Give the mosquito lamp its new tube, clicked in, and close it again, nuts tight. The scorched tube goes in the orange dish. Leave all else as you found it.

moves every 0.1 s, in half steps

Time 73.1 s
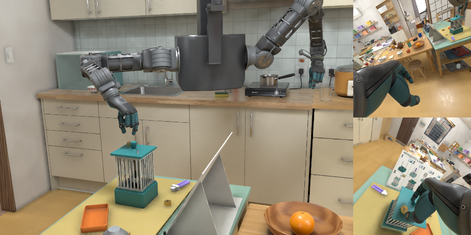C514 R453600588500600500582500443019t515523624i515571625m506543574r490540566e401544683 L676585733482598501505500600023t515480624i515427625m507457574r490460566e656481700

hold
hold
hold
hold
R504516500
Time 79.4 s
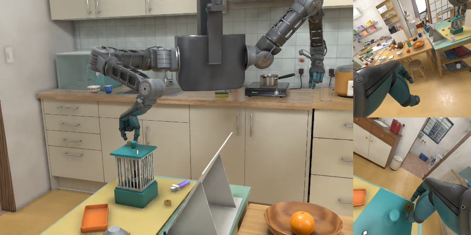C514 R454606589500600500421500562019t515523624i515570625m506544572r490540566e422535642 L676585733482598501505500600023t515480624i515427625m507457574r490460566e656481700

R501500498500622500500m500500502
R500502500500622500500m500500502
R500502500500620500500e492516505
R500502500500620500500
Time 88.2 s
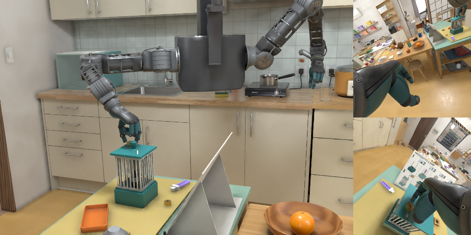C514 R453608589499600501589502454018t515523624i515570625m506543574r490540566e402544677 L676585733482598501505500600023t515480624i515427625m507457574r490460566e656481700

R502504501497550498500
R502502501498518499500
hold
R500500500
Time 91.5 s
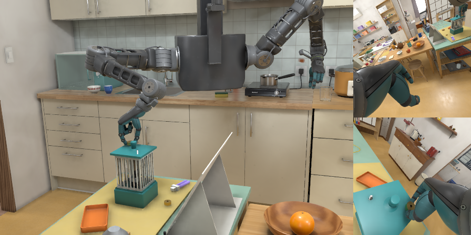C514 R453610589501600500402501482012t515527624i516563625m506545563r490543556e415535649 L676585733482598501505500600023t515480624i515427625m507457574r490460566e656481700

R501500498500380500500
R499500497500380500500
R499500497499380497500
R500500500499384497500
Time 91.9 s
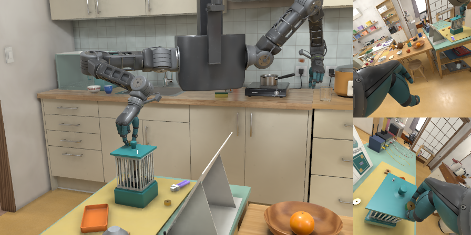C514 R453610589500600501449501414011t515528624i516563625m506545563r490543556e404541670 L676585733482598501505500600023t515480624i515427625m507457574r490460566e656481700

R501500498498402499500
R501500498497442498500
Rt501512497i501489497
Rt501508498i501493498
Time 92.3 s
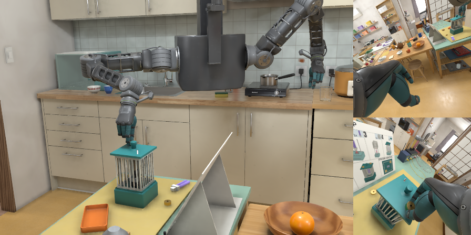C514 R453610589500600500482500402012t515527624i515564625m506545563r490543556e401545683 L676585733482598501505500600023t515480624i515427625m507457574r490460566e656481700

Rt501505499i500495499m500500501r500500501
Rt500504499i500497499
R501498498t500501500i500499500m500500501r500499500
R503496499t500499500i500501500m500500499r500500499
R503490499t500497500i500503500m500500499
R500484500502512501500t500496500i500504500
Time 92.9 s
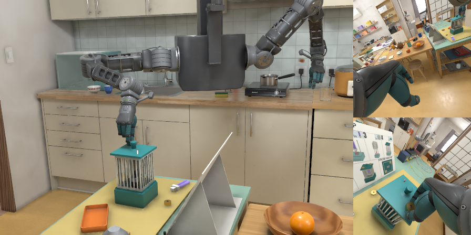C514 R454609589500600499482500402015t515525625i515566626m507545563r490543556e401545683 L676585733482598501505500600023t515480624i515427625m507457574r490460566e656481700

R500486500502550501500
R502488501502586501500t500499500i500503500m500499505r500498504
R503492499499608502500t501500500m500499506r500497506
R501494498499616502500m500500506r500498508
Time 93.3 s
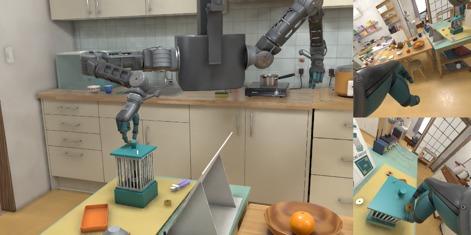C514 R454606589501600500436501423019t515523625i515570625m507543567r490541559e404541670 L676585733482598501506500600023t515480624i515427625m507457574r490460566e656481700

R500498500501620503500m500500506
R500498500501622503500m500500505r500500504
R500500500501622503500m500499503e556490413
R502500501502622501500m500500502e555488426
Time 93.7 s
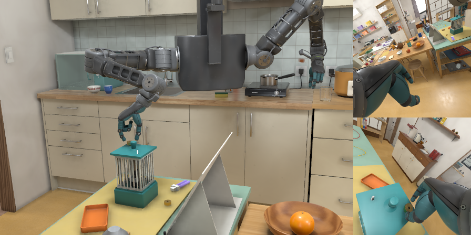C514 R453606589501600499400501498019t515523625i515570625m507543573r490540565e415537650 L676585733482598501506500600023t515480624i515427625m507457574r490460566e656481700

R502500501502622501500e553478438
R501500498502622501500e544480454
R499500497502620501500
R500500500502620501500
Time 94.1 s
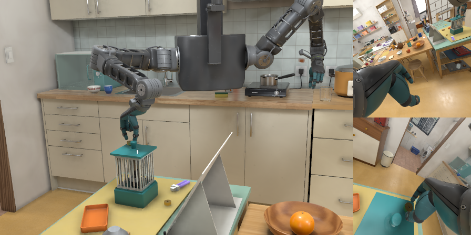C514 R454606588500600499433501575019t515523625i515570625m507543574r490540566e423535640 L676585733482598501505500600023t515480624i515427625m507457574r490460566e656481700

R499502502502620501500e502512497
R500502500500620500500
R500500500500620500500
R499500502500620500500
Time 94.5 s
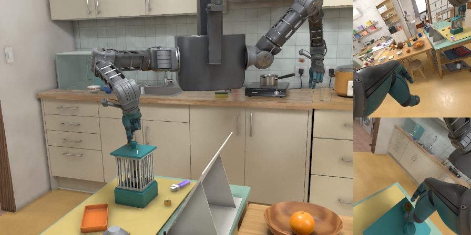C514 R454606589500600500513500599019t515523625i515570625m507543574r490540566e422537641 L676585733482598501505500600023t515480624i515427625m507457574r490460566e656481700

R497502501500620500500
R498502499500620500500
R499502502500620500500
R499502502498620499500
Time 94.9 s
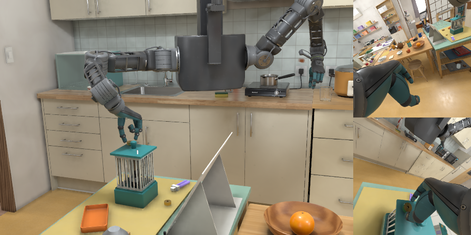C514 R454606589499600500583500555019t515523625i515570625m507543574r490540566e412540654 L676585733482598501505500600023t515480624i515427625m507457574r490460566e656481700

R499504502498620499500
R499506502498620499500
R500508500497612501500
R501510503497604501500
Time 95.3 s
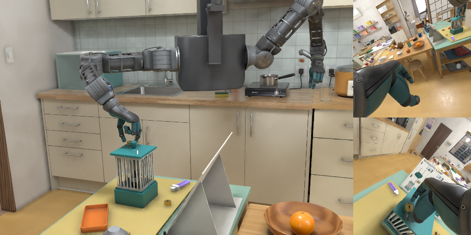C514 R453608589499600501597501474019t515523625i515570625m507543574r490540566e403543674 L676585733482598501505500600023t515480624i515427625m507457574r490460566e656481700

R502508501498580499500
R502504501498540499500
hold
R501500498497500501500
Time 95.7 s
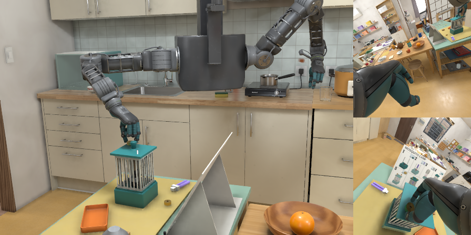C514 R454608589500600500582500442019t515523625i515570625m507543574r490540566e401544682 L676585733482598501505500600023t515480624i515427625m507457574r490460566e656481700

R500500500
hold
R500500500500500500500
R500502500t500506500i500495500
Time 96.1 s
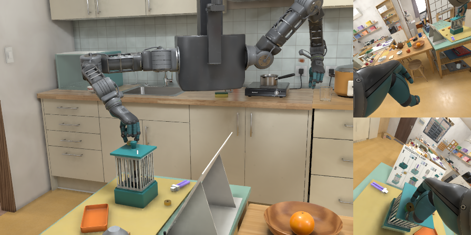C514 R454609589500600500581500442019t515523625i515570625m507543574r490540566e401544682 L676585733482598501505500600023t515480624i515427625m507457574r490460566e656481700

R499506502
R496508502t500506500i500495500
Rt500500499i500494500
R500502500t500501499i500498499
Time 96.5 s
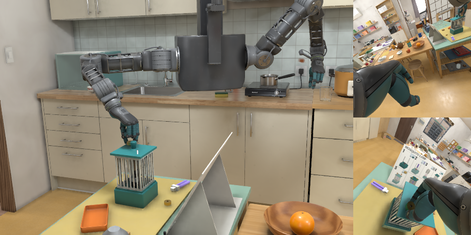C514 R453609589500600500581500442013t515527624i515565626m507543574r490540566e401545682 L676585733482598501505500600023t515480624i515427625m507457574r490460566e656481700

Rt500506498i501494498
R500502500502480501500t501512498i502490497m500500497r500500497
R500500500502444501500t501515497i502488497
R502500501500414500500t501513497m500500497r500500497
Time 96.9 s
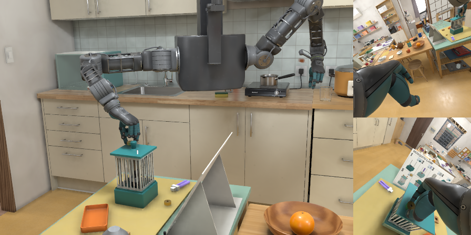C514 R453610589499600500593501464010t516529624i516565625m507543571r490540563e402544678 L676585733482598501505500600023t515480624i515427625m507457574r490460566e656481700

R502500501499394497500i501487496m500500497r500500497e526484413 Le500498500
R503500502501384498500m500500497
R503500499500380500500i502487496m500500497r500500497
R503500502500380500500m500500497r500501497
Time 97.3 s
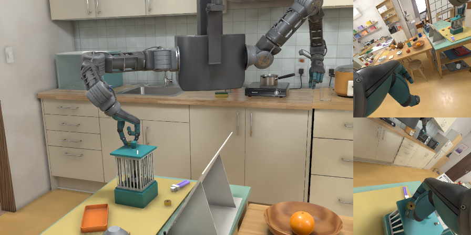C514 R453610589500600500590500543010t516529624i515564625m507544568r490540560e408542660 L676585732482598501506500600023t515480624i515427625m507457574r490460566e656481700

R503500502500380500500e556492410
R503500502500378500500i502488497m500500497r500501498
R501500503500378500500
R501500503499380502500e542486453
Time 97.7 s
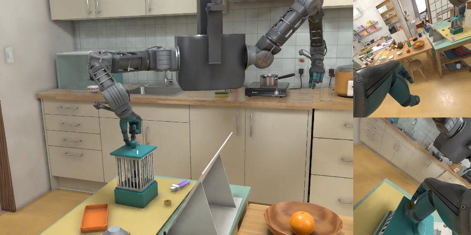C514 R453609589501600500526500596010t517528624i515563625m507544565r490541557e419540644 L676585732482598501506500600023t515480624i515427625m507457574r490460566e656480700

R501500503501380503500t498513496m500501498r500501499
R499500502501378503500
R499502502500378500500
R499500502500378500500e498478503
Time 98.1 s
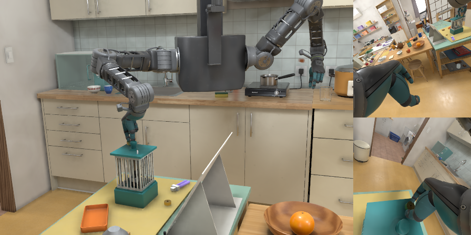C514 R453609589501600501444500583011t517528624i515563625m507545563r490542556e423538639 L676585733482598501505500600023t515480624i515427625m507457574r490460566e656481700

R499500502499378502500
R498502499497378501500
R498502499498380499500
R498500499498380499500
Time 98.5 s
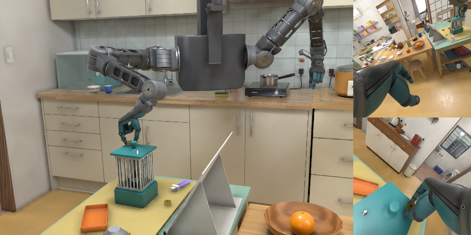C514 R453609589500600501401500513011t516528624i515563625m507545563r490542556e419535644 L676585733482598501505500600023t515480624i515427625m507457574r490460566e656481700

R498500499498378499500
R500500500498378499500
R500502500499378497500
R500502500498378496500
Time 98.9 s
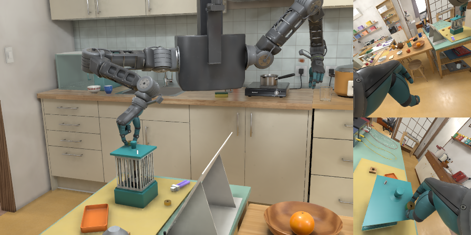C514 R453609589500600502426501433011t516528624i515563625m507545563r490542556e408538661 L676585732482598501505500600023t515480624i515427625m507457574r490460566e656481700

R500500500498382496500
R500500500497390498500
R500500500497424498500
R500500500497466498500
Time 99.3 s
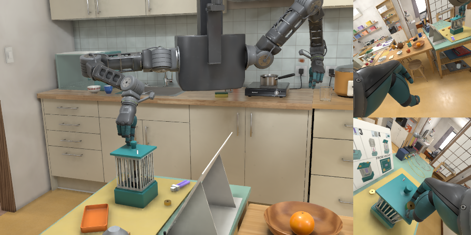C514 R453609589499600501480501402011t516528624i515563625m507545563r490542556e401544681 L676585733482598501505500600023t515480624i515427625m507457574r490460566e656481700

hold
hold
R500498500t498511498i502490497r500501499
R502496501t499504499i501496499r500501500
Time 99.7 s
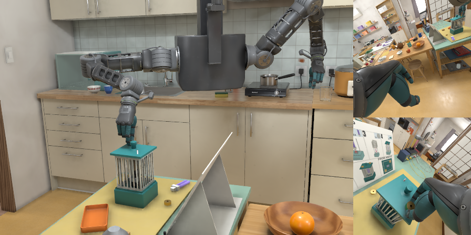C514 R453609589500600500481500402011t516528624i516564625m507545563r490543556e401545682 L676585733482598501505500600023t515480624i515427625m507457574r490460566e656481700

R502490501t500499500i500501500r500499500
R502484501500506500500t500497500i499502500r500499501
R503484499500540500500t501495500i500504500
R503488499500578500500t500496500
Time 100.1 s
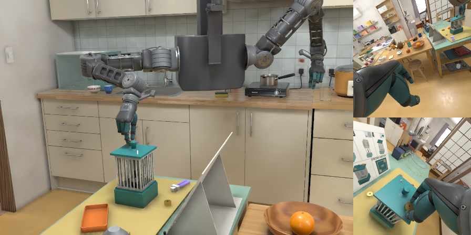C514 R453607589500600501464501407017t516524624i515567626m507545563r490542557e401544680 L676585733482598501506500600023t515480624i515427625m507457574r490460566e656481700

R501492498500604500500t500498500i500504500m500499502r500500502
R501492498499616502500t499500500m500499506r500499505
R500496500501622503500r500498506e557466380
R503498499501622503500t499500500m499500506r500499505
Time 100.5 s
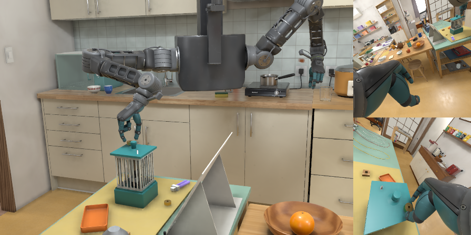C514 R453606589501600500407501463018t515523624i515570626m507543568r490541562e409538660 L676585733482598501506500600023t515480624i515427625m507457574r490460566e656481700

R501498498501622503500m499500506r500499504
R502500501501622503500r500500503
R502502501502622504500e551488437
R502500501503620502500e546478450
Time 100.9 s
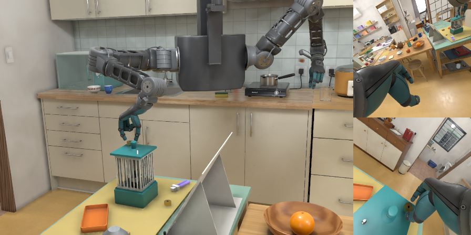C514 R454606589500600500411500546019t515523624i515571626m506543573r490540565e420536644 L676585733482598501506500600023t515480624i515427625m507457574r490460566e656481700

R501498498502620501500e535482465
R498500499500620500500
R500502500499620502500
R500502500502620501500e491516507
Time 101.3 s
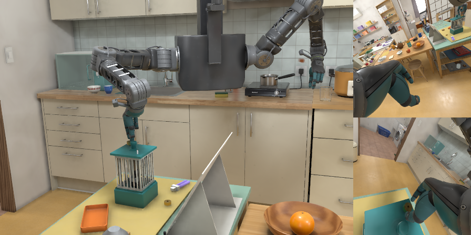C514 R454606589500600500477500597019t515523624i515571626m506543574r490540566e424535639 L676585733482598501506500600023t515480624i515427625m507457574r490460566e656481700

R500500500500620500500
R498500499500620500500
R497502501500620500500
R499502502500620500500
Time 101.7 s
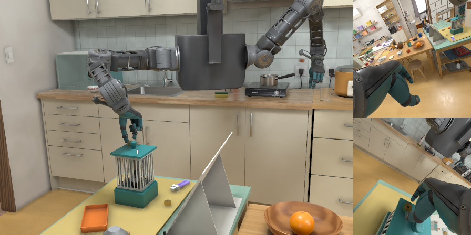C514 R454606589500600500559500581019t515523624i515571626m506543574r490540566e418538645 L676585733482598501505500600023t515480624i515427625m507457574r490460566e656480701

R499502502500620500500
R499500502500620500500
R499502502500620500500
R499506502497620501500
